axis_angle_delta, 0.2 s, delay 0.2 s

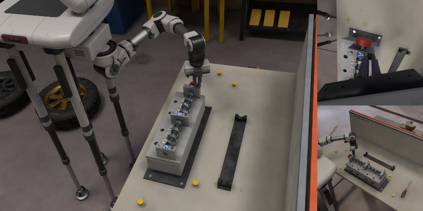R 672 51 1017, 0 0 -100, 90 44 -1, 9. Base. Camera 1006 -1088 1997, -32 66 -68, 93 34 -11

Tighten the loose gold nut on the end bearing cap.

position: 0.0 0.2 -0.1; rotation: 0.00 0.00 -1.00 50.4; gripper: 0.0
base: 0.0 0.0 0.0
